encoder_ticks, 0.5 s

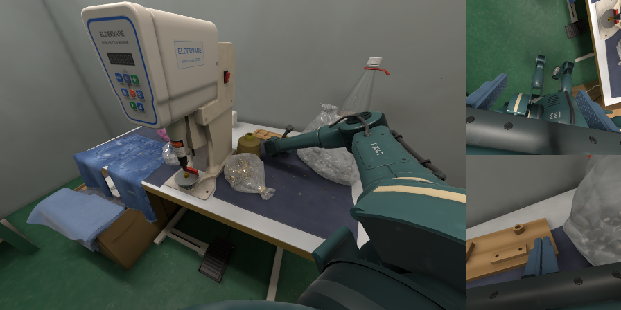R joints 94 59 -130 74 -154 73 121, 532 -650 788, 29 -90 -33, -95 -31 0, 1. L joints 167 24 -122 76 -26 115 -134, 316 157 1237, 0 0 -100, 0 -100 0, 110. Torso joints 245. Base. Head -32 35. Camera 104 -46 1190, 69 -43 -57, -53 -85 0
3116,2723,574,2892,291,2881,3421,1,3947,2321,656,2909,1748,3358,522,110,245,0,0,2048,1684,2447

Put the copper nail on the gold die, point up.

3143,2740,579,2915,294,2893,3393,5,3948,2321,656,2910,1748,3359,523,110,245,0,0,2048,1684,2447
